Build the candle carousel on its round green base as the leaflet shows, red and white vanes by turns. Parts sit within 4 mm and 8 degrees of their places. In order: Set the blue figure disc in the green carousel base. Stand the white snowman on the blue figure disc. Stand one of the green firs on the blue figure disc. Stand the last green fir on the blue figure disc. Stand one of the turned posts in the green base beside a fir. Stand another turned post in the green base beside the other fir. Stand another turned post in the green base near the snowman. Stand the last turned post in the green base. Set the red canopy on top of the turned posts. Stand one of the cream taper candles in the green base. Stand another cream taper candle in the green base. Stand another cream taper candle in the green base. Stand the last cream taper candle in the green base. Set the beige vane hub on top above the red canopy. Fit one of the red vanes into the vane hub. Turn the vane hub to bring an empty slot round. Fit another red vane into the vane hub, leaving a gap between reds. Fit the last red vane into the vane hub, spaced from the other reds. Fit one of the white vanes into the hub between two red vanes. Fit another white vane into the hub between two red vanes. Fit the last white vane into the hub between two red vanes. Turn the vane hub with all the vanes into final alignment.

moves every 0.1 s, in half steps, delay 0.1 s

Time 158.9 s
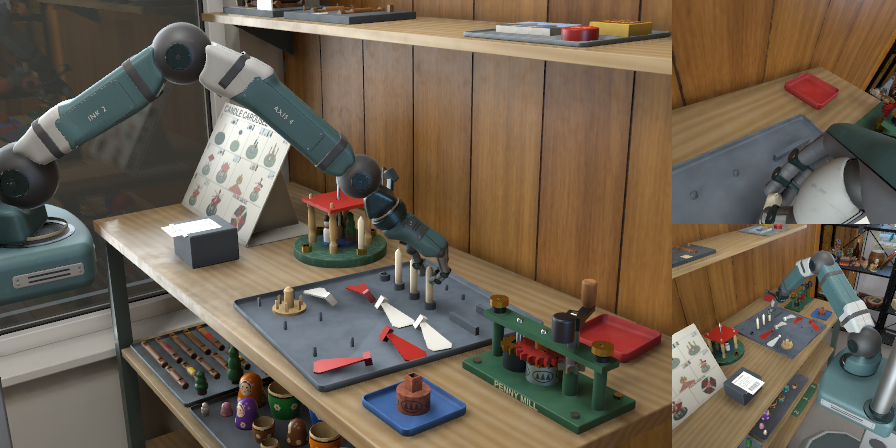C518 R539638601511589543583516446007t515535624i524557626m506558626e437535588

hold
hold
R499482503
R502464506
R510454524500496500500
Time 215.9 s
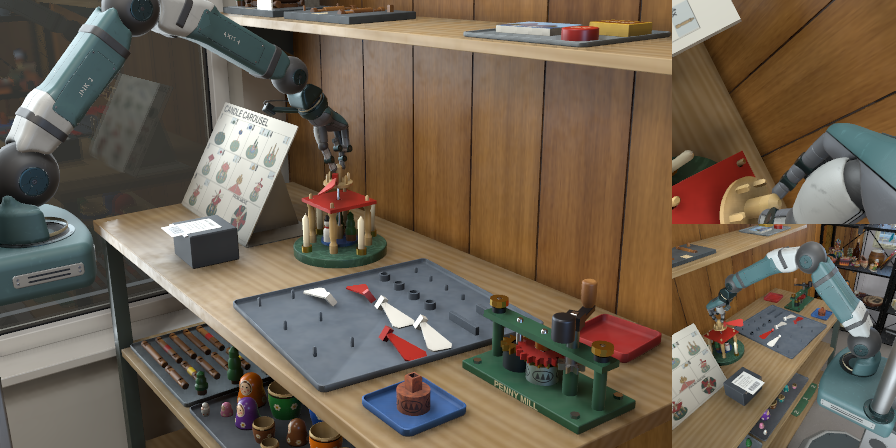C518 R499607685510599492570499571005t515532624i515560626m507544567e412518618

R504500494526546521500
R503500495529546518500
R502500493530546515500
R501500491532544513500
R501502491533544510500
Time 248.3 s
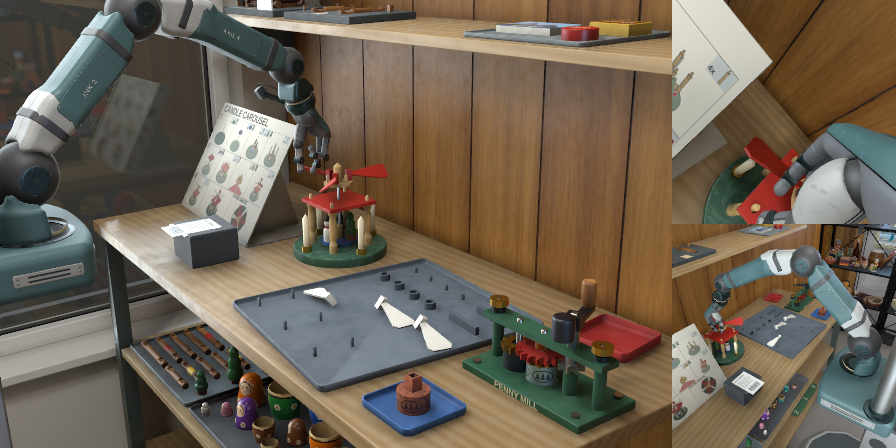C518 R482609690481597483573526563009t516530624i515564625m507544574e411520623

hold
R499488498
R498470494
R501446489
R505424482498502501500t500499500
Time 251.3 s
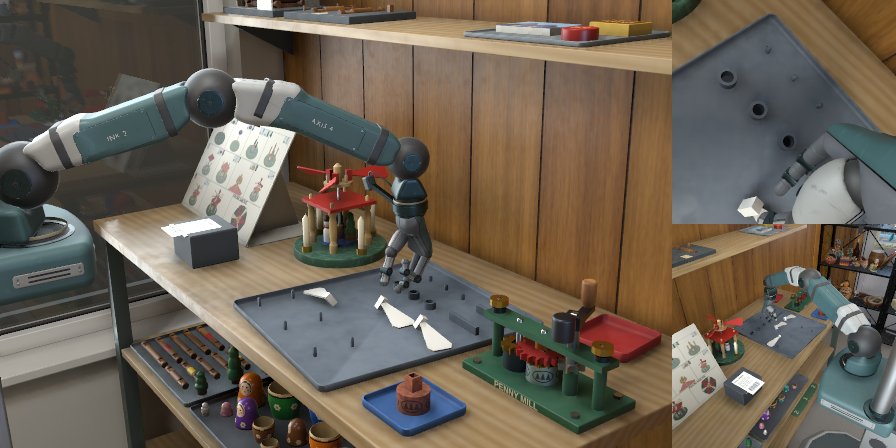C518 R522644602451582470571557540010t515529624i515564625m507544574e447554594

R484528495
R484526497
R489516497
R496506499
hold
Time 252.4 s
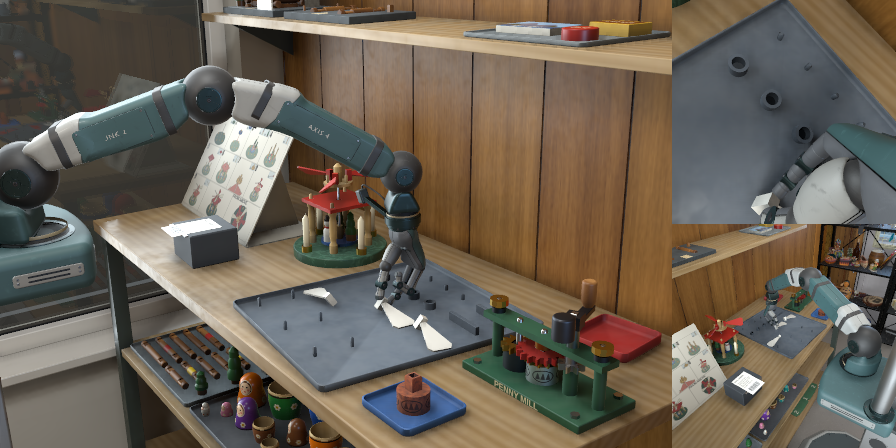C518 R519650602451582470571558540002t515534625i516559626m507544575e446553594

Rt501505498i501495498m500500499
Rt501510496i501491496m500500497
Rt501513495i502488495
Rt501512496m500500497
Ri502488496m500500497
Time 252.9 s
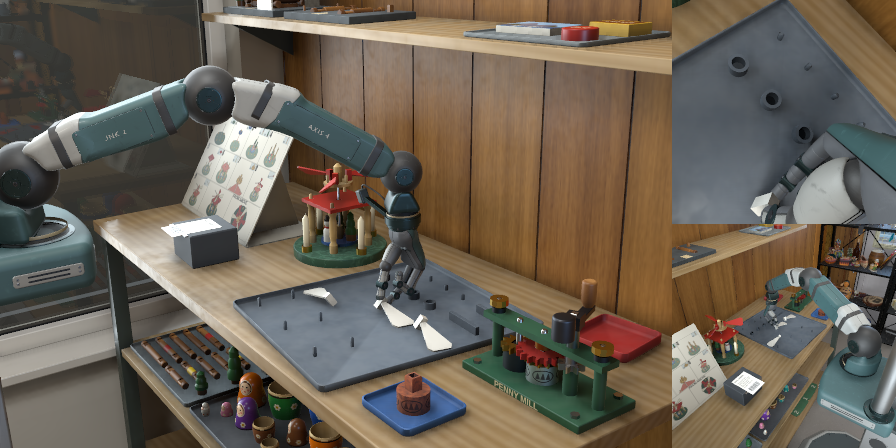C518 R519650602451582470571558540000t515536624i516557625m507544572e446553594

Rm500500497
Rm500500497
R500496500
R501482502m500500497
R499462509501500497500
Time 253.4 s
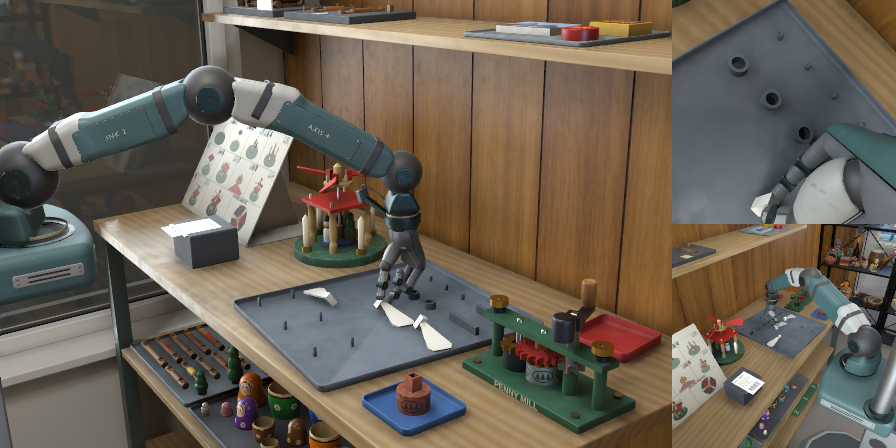C518 R519649602451582470571558540000t515535624i516557625m507544568e446552594

R490442539501494491500
R482432573503490482500m500500497
R476428602505486477500
R474430614507484475500
R473432616507484475500m500501498
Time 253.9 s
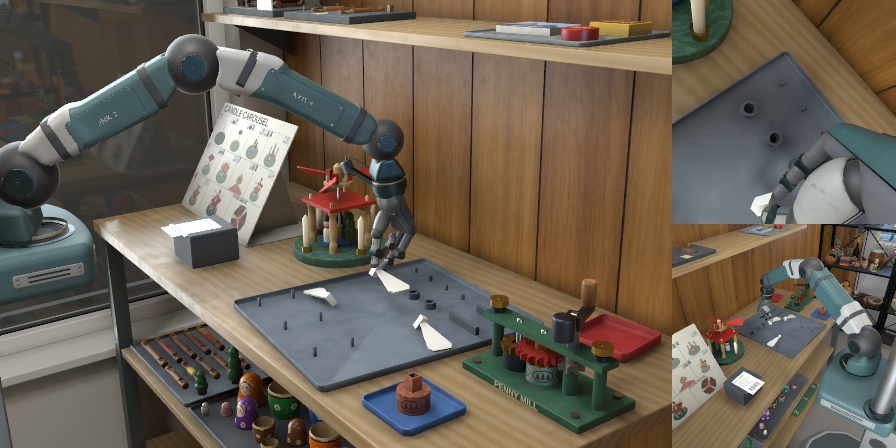C518 R516634618465588469575547547000t515535624i516557625m507544564e435534602

R473432616508484474500
R473432618511484475500
R473432618511484475500
R471434619513484477500
R471434619513484477500
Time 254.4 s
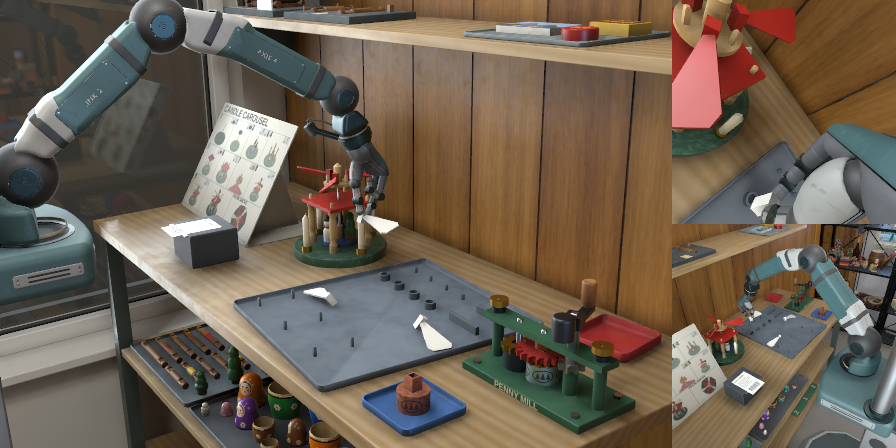C518 R510616648490596474575525562001t515535624i516557625m507545563e421521610

R473434618514484479500
R474436614516486478500
R475448603515488481500
R479466583514490485500
R488496552508494491500
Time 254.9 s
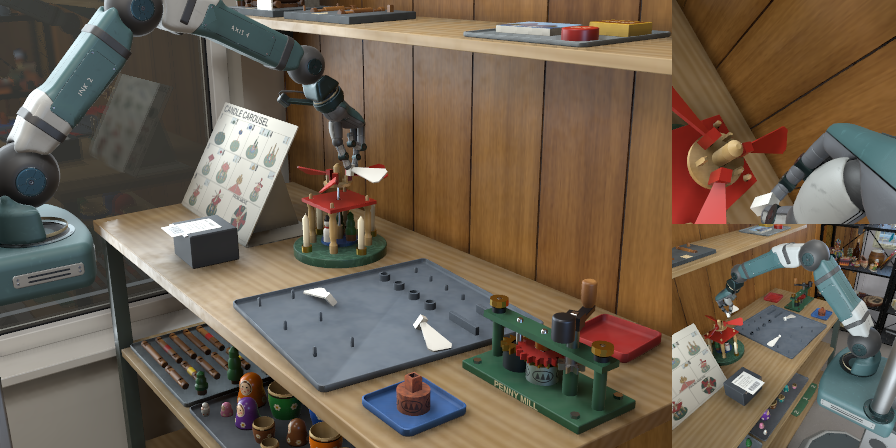C518 R505601676511598486569502573001t515535624i516557625m507545563e412517615

R495520523
R498520507502498499500
R499508503
hold
hold
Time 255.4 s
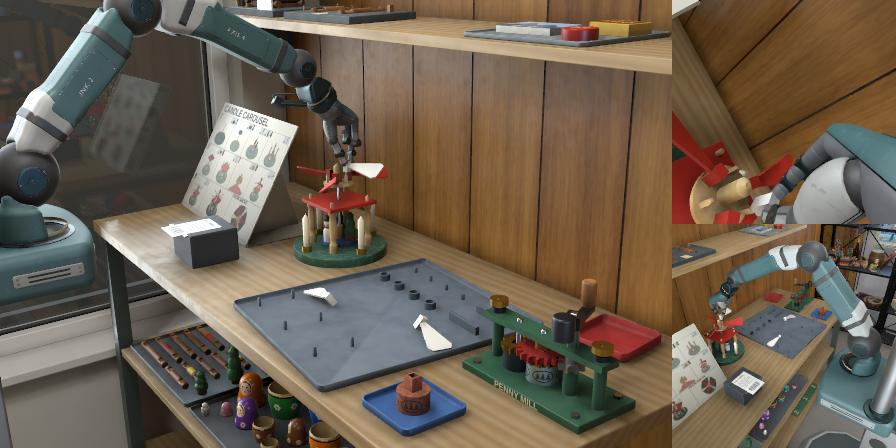C518 R504603681515598489567499574001t515535624i516557625m507545563e412518617

R498504501499498498500
R497508499498494494500
R497508499
R500506500
R500504500
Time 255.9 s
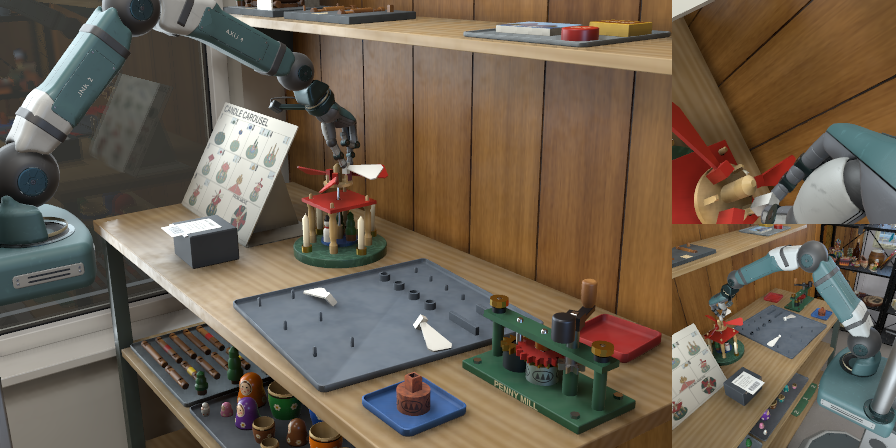C518 R503604681517598489565497576001t515535624i516557625m507545563e412518617

R500506500t502512497
R500508500
R500512500
hold
hold
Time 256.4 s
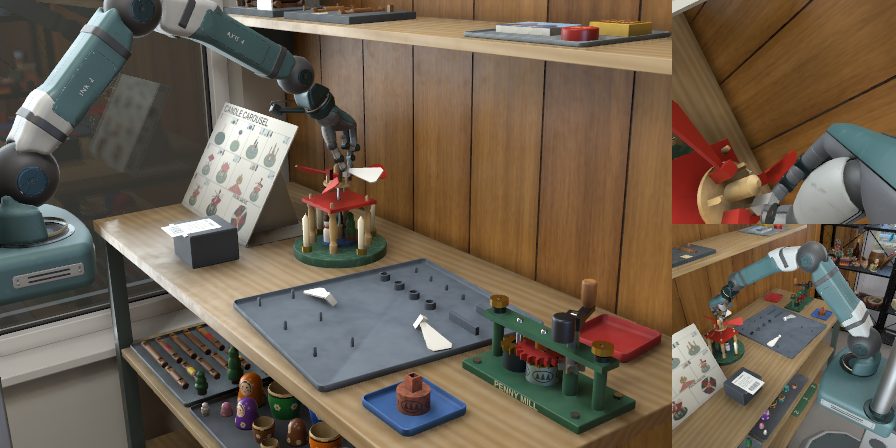C518 R504606681517598489565498576001t515536624i516557625m507545563e413518617

hold
R500508500
R500516500
R499520498
R501518497
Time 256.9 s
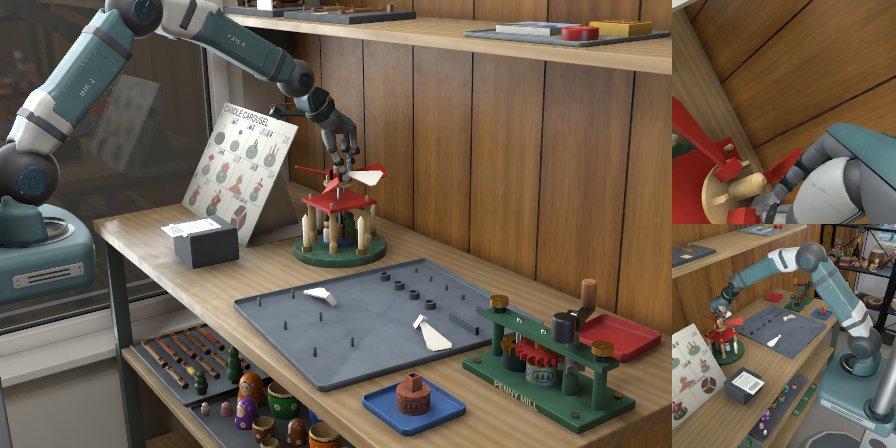C518 R504609681517598489565497576001t515536624i516557625m507545563e413519618

R501512497
R500504500
hold
hold
Rt501509497i501491497
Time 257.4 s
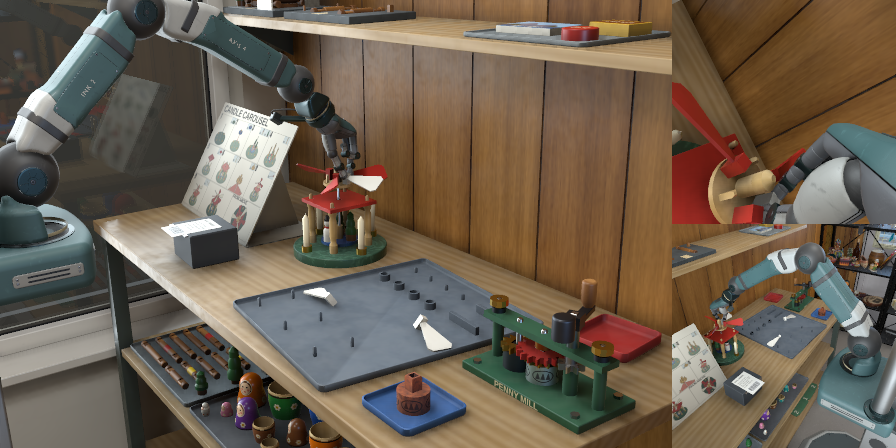C518 R504610681517598489565497576002t515535624i516558625m507545563e414519618

Rt500503499i500497499
Rt500499500i500501500
Rt500497500i500503500
R500500500t500495500i499505500
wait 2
Rt501498500i500502500
hold
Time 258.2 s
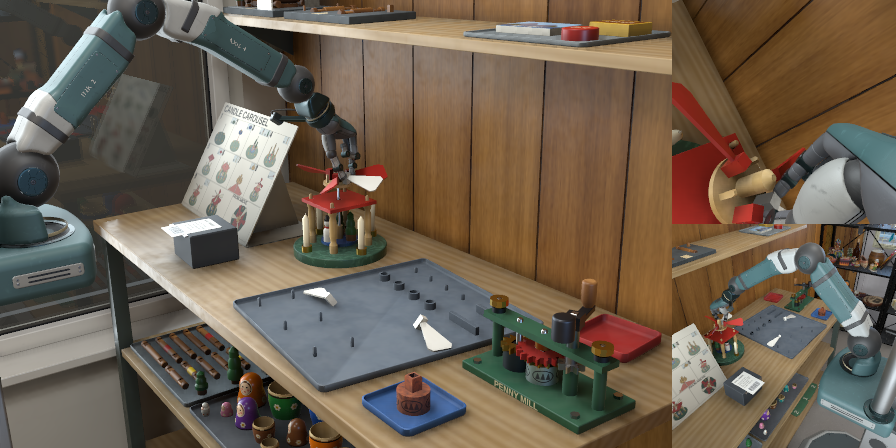C518 R504610681517598488565497576009t515530624i515563625m507545563e414519618

hold
R500496500
R500482500t501499500
R499468496501502502500
R495470485500512513500t499500500m500500502
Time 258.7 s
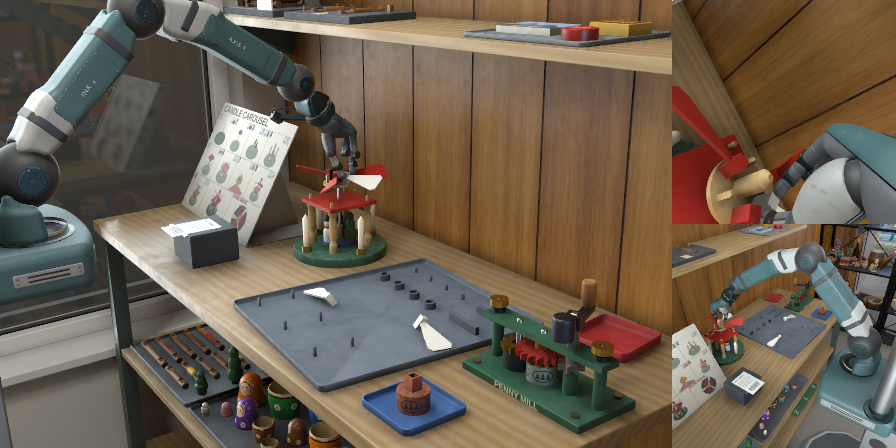C518 R504608681517598489565497576010t516529624i515564625m507545563e413518617

R492482469500522525500m500498507
R488492456497532537500m500499505
R485500448497540541500m499499507
R487510454497536535500m499500505
R489522466495526525500m500500505
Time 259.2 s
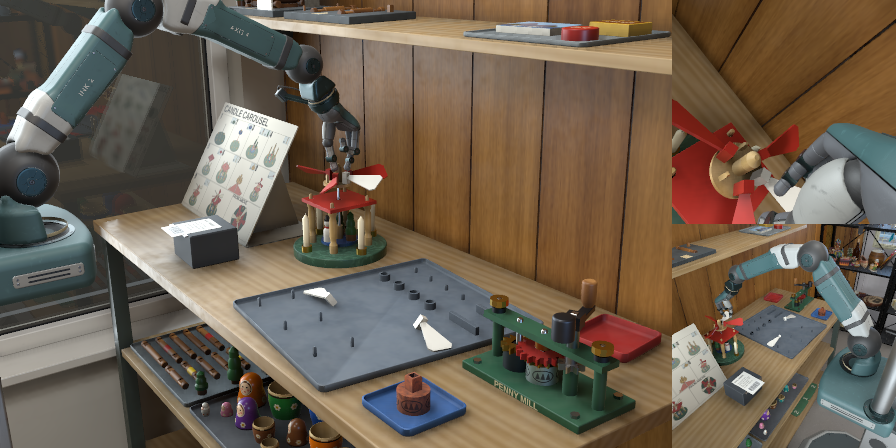C518 R499605671488598487580518557009t515529624i515564625m506543570e415518615

R484524482496514514500m500500502
R475520493499502504500m500500502
R454510507500494500500
R437504518500490500500
R436500536500488500500
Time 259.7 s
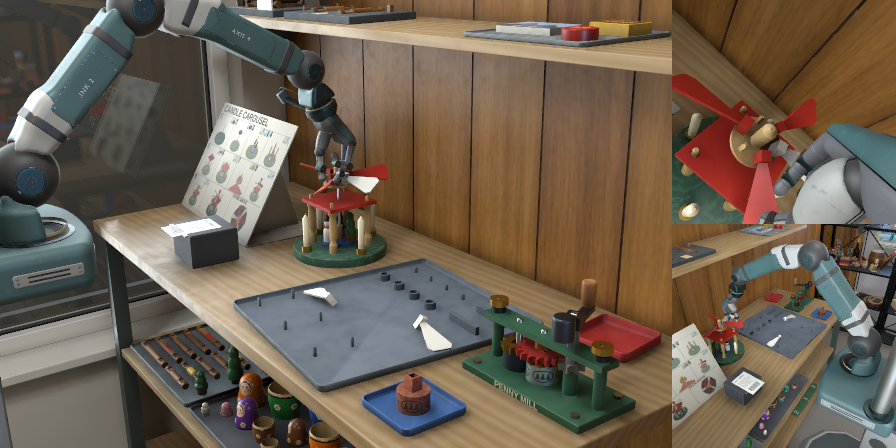C518 R491609669479597486582525552009t515529624i515564625m506543574e411516615

R445500551500486500500
R461500567500486500500
R478500574500486500500
R493500563500490500500
R502500546500494500500
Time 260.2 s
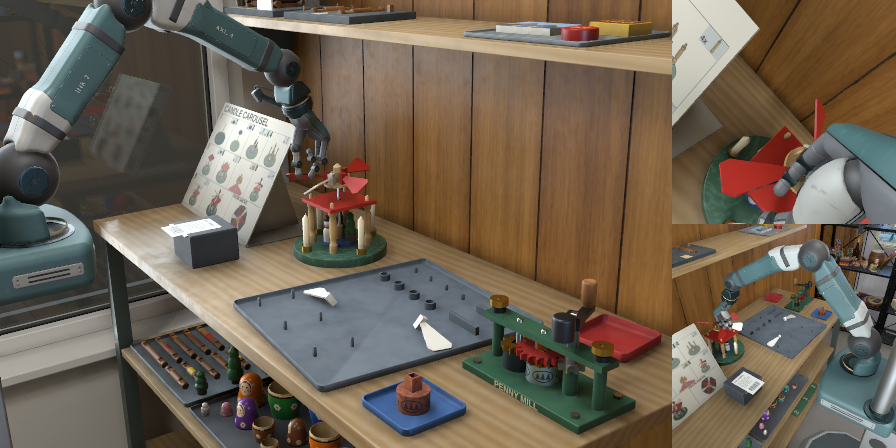C518 R481609684481597484575525561009t515529624i515564625m506543574e409518621

R502500525
hold
R499500503500500500500
hold
R500496500
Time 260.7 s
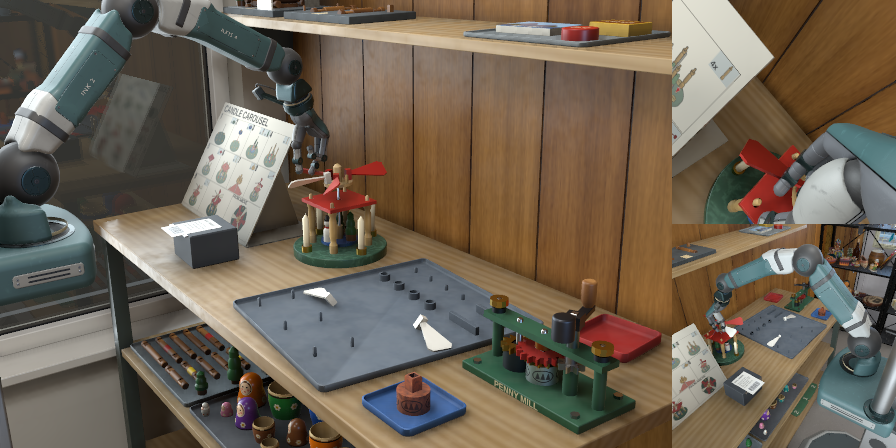C518 R481609688481597483574526563009t515529624i515564625m506543574e410519623

R501482497
R498466492500502500500t501499500i500501500
R490458489501504502500
R479462482501510504500
R453484465505526509500
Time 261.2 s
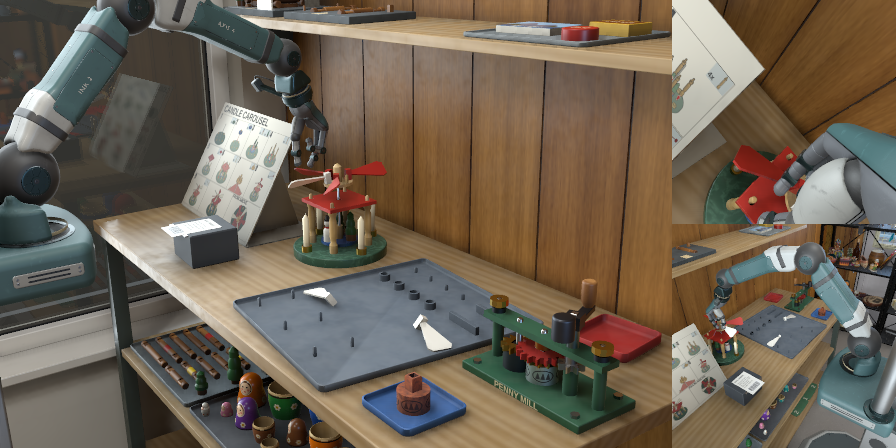C518 R480603687480597484575526561010t515529624i516565625m506543574e407516620

R427508444507542517500
R416524430509554520500
R423530424509562522500
R444532426507566523500
R464532430507566521500
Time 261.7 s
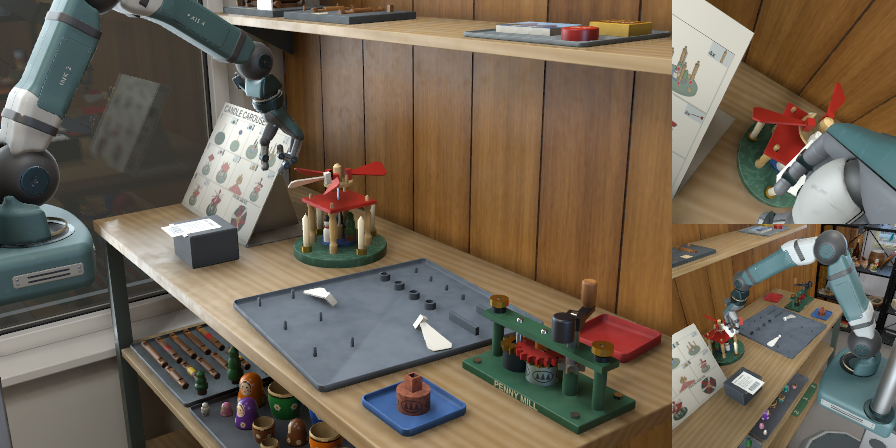C518 R461606672463593505590535527011t516528624i516565625m506543574e395505608

R487532433506568519500
R500530435506568517500
R515528436505568515500
R524528438505568515500
R528528438505568515500
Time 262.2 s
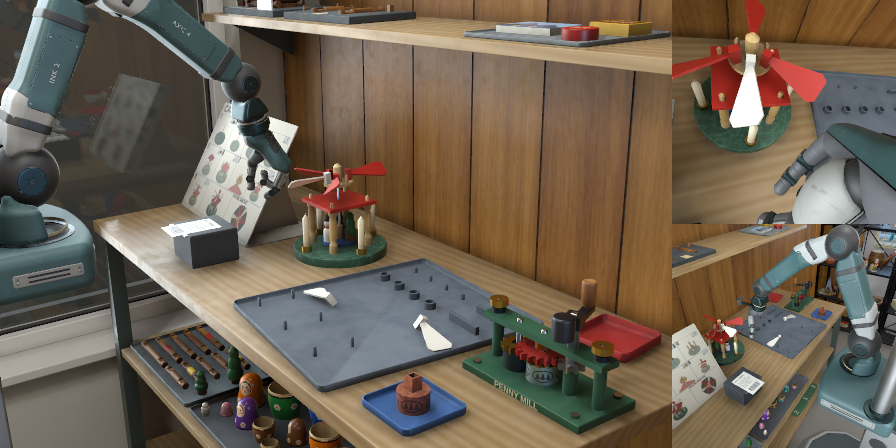C518 R460614657461585535583549474011t516528624i516565625m506543574e395504603

R529528440504568513500
R529528440504568513500
R529528440504570513500
R527528441504570511500
R527530441502568512500
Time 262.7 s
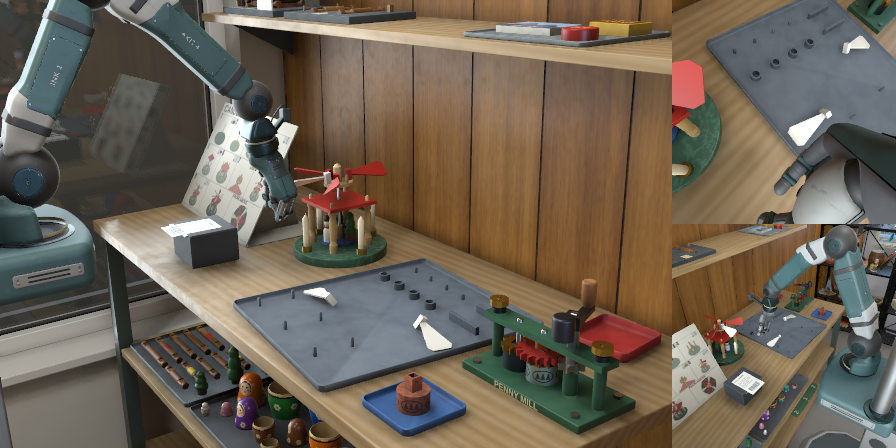C518 R468621642481580557547559434011t516528624i516565625m506543574e400506601

R527528441502568512500
R528528443501570510500
R526528443501570510500
R528528443499570511500
R528528445499570511500
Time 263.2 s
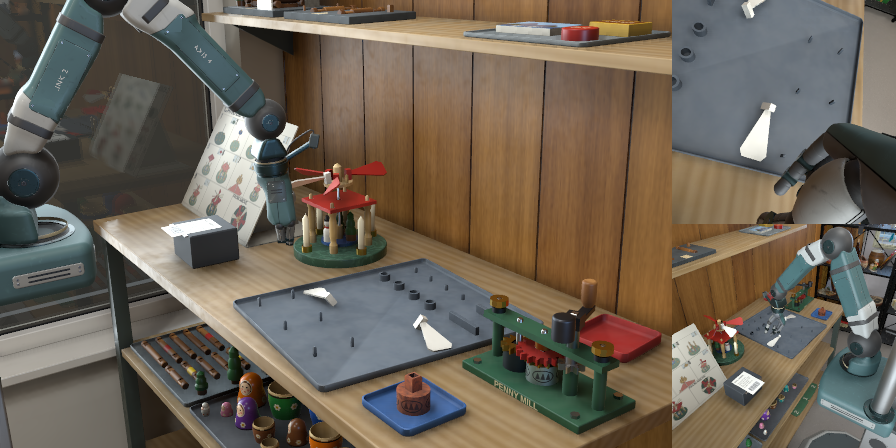C518 R475628628511578561494562422011t516528624i516565625m506543574e408509599

R529528446499570509500
R527528447499570509500
R527528447497568509500
R528530449496566508500
R527534453496562508500
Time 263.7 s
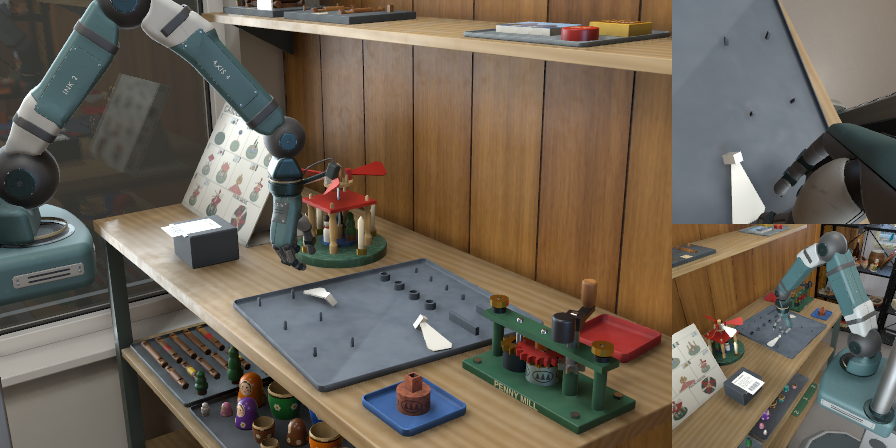C518 R484636613538582544444558441011t516528624i516565625m506543574e417515596

R517536469497542505500
R510536486499522503500
R503522497
R500508500500502500500
hold
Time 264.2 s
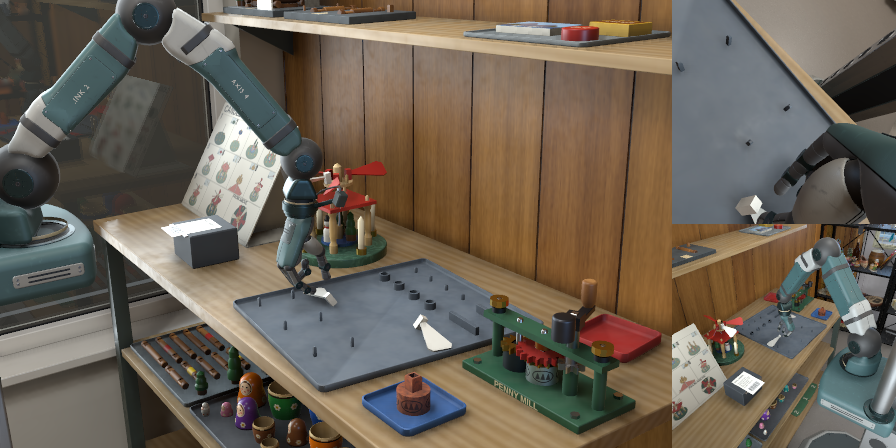C518 R488644607545584531428555457011t516528624i516565625m506543574e423519596

hold
R505512503500502500500
R512524505500506500500
R516530505
R516528503
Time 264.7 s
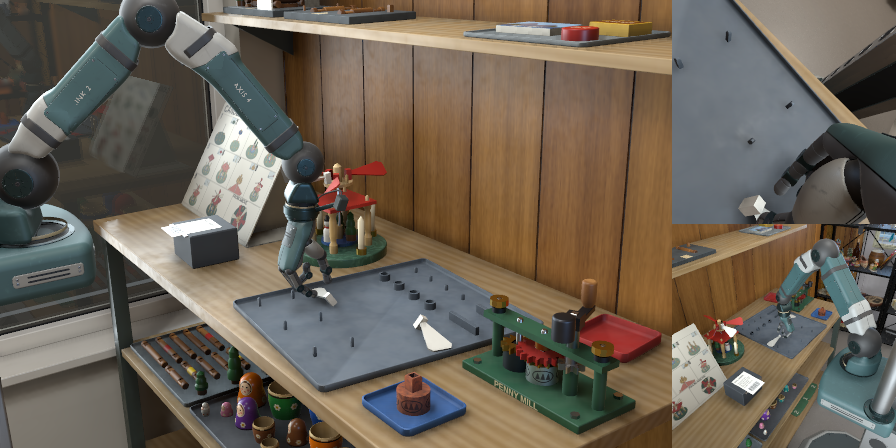C518 R489647607546584529427554459011t516528624i516565625m506543574e426522596

R511516501
hold
hold
R500500500t500505500i500495500
hold
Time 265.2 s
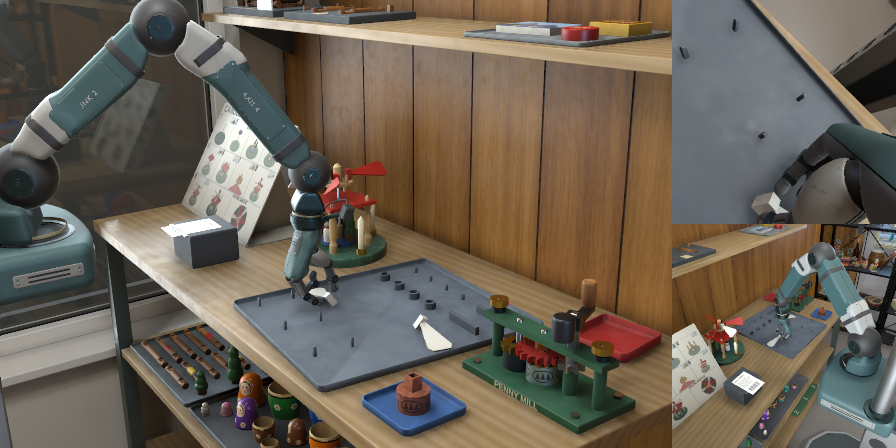C518 R491650607546584529427554459010t516529624i516564625m506543574e428524597

Ri500495500
Rt499504500i500495500
Rt499504500i500495500
Ri501494500
Rt501502499i501496498
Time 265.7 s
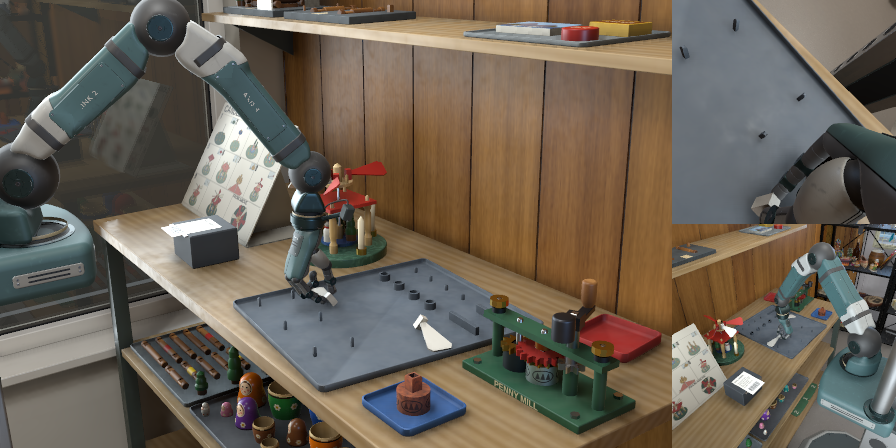C518 R491650607546584529427555459002t515534625i516558626m506543574e428524597

Rt501507497i501492496m500500498
Rt502513496i502488495m500500497
Rt501513496
Rm500500497
Rm500500497
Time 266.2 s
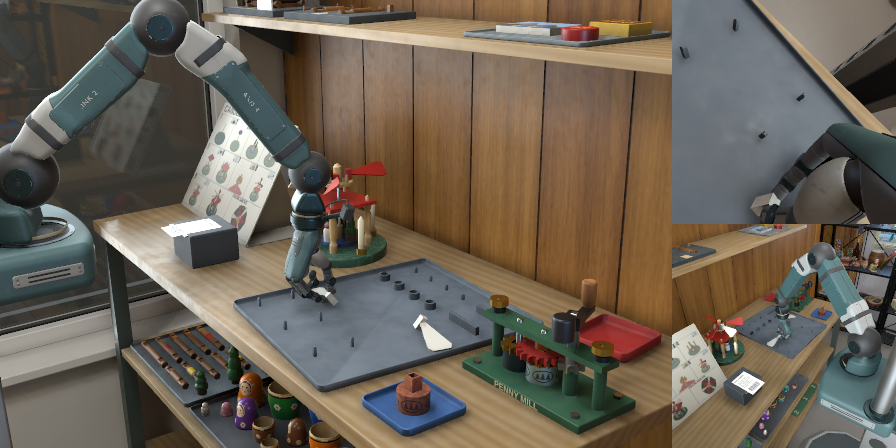C518 R491650607546584529427555459000t515535624i516557625m506544571e428524597

Rm500500497
hold
Rm500500497
R500496500
R501480502
R501464504501494497500t502512496m500500497
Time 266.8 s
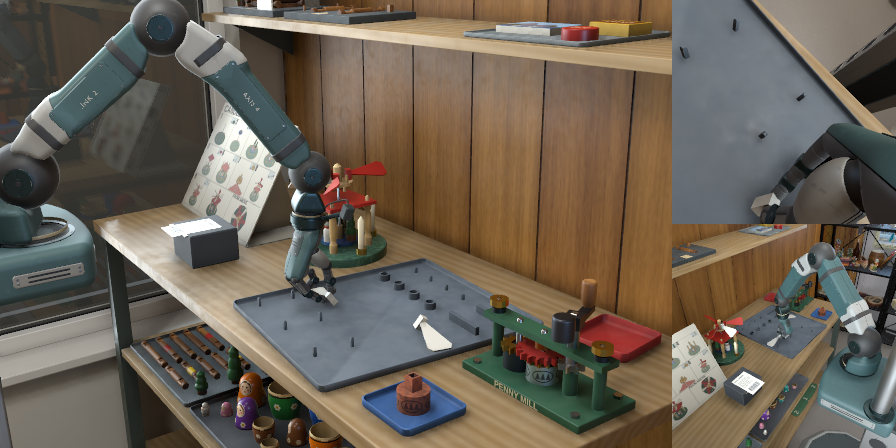C518 R491649607546584529427554459000t515535624i516557625m506544567e427523597

R510454518503472495500
R517454532503450491500
R524458543504436486500m500501498
R525464544503432484500
R526468546501430485500
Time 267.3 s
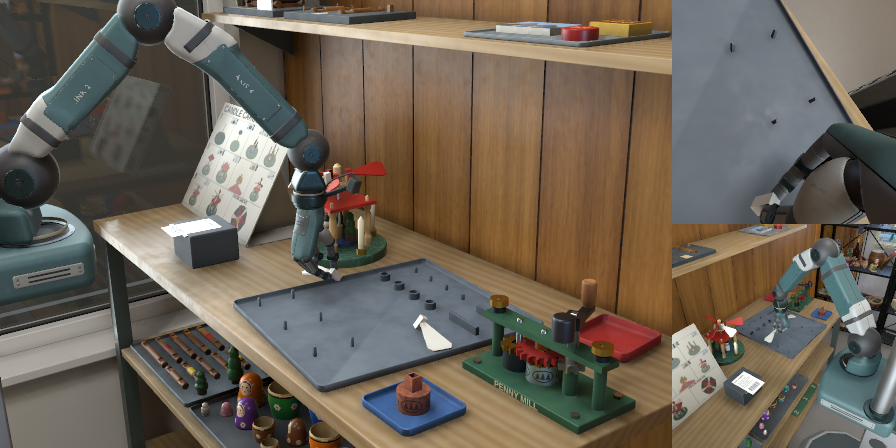C518 R495638615538579547451561438001t516535624i516557625m506545563e422519597

R526468548499430485500
R526468548499430484500
R526468548496430482500
R527468550496430482500
R527466552494430481500
